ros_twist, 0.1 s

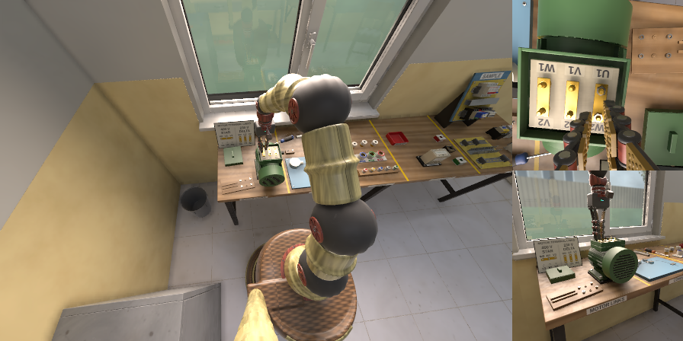R 632 78 210, -1 0 -100, -15 99 0, 14. Camera 47 185 950, 51 -6 -86, -11 -99 0

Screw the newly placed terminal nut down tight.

twist: {linear: {x: 0.002, y: -0.006, z: 0.000}, angular: {x: 0.08, y: 0.01, z: 2.11}}
gripper: {position: 0.014}
